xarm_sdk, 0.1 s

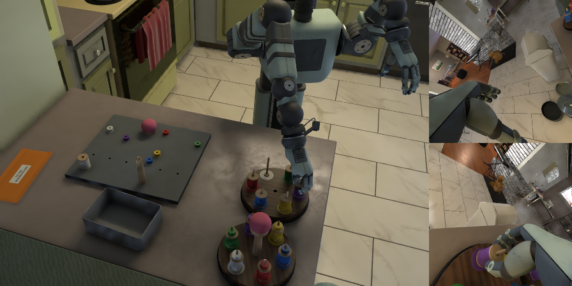R 624 -119 73, 0 2 -100, 99 15 0, 25, tips 12 20 104, 20 58 105, 5 57 105, -8 36 47. L 447 169 280, 0 0 -100, -96 -29 0, 81, tips 13 10 103, 18 -89 104, 3 -89 105, -11 -90 102. Base. Camera 1383 -436 910, -75 7 -66, 9 100 0
right.set_servo_cartesian([624.1, -119.2, 72.8, 179.7, -0.9, 98.8])
right.set_gripper_position(263)
right.move_thumb(12.0, 20.2, 104.4)
right.move_index(19.5, 57.9, 105.2)
right.move_middle(4.8, 57.4, 104.8)
right.move_ring(-8.3, 36.3, 47.1)
left.set_servo_cartesian([447.1, 168.5, 279.7, 179.9, -0.2, -73.0])
left.set_gripper_position(850)
left.move_thumb(12.6, 10.3, 103.3)
left.move_index(17.7, -89.0, 104.3)
left.move_middle(3.4, -89.5, 105.3)
left.move_ring(-10.6, -90.1, 102.1)
base.move(0.0, 0.0, 0.0)

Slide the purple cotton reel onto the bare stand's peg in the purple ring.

right.set_servo_cartesian([624.1, -119.8, 68.0, 179.7, -0.8, 98.8])
right.set_gripper_position(110)
right.move_thumb(12.1, 23.2, 104.4)
right.move_index(19.5, 56.0, 105.2)
right.move_middle(4.8, 56.4, 104.8)
right.move_ring(-8.3, 35.7, 46.7)
left.set_servo_cartesian([446.5, 168.3, 280.2, 180.0, -0.2, -73.0])
base.move(0.1, 0.0, 0.0)
